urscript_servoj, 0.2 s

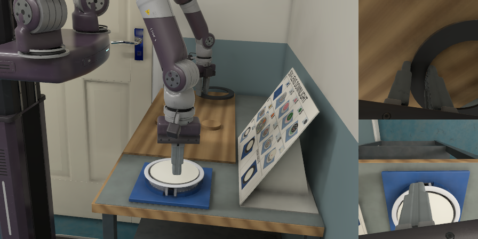R joints 22 39 38 77 0 27 -123, 444 -345 109, -1 0 -100, -98 -19 1, 0. L joints 35 60 25 64 0 30 -86, 443 457 54, 0 0 -100, 78 63 0, 24. Torso joints 813. Base. Camera 543 -1175 553, -11 93 -36, 99 13 4
servoj([0.3908, 0.6866, 0.6568, 1.3388, 0.0001, 0.4636, -2.1491]) # right
rq_move(255) # right
servoj([0.6109, 1.0460, 0.4410, 1.1216, -0.0038, 0.5319, -1.4965]) # left
rq_move(190) # left
set_torso([0.813])
set_base([0.000, 0.000, 0.0000])

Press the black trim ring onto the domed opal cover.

servoj([0.3915, 0.6870, 0.6572, 1.3385, 0.0009, 0.4628, -2.1506]) # right
servoj([0.5135, 0.9231, 0.5167, 1.2584, 0.0009, 0.4484, -1.4041]) # left
rq_move(255) # left
set_base([0.000, 0.000, 0.0005])
